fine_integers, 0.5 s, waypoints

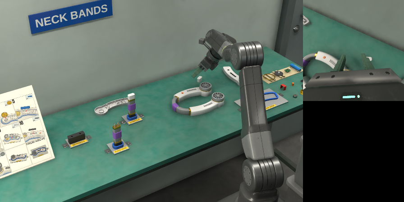R 726 -179 881, 49 33 -81, 55 -83 -1, 50. Base. Camera -733 936 1974, 71 -42 -57, -51 -86 0
72649,-17882,88119,-27057,-8083,-8726,4961,0,0,0

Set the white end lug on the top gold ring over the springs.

74664,-22950,86289,-27678,-6808,-8988,4960,0,5,-4
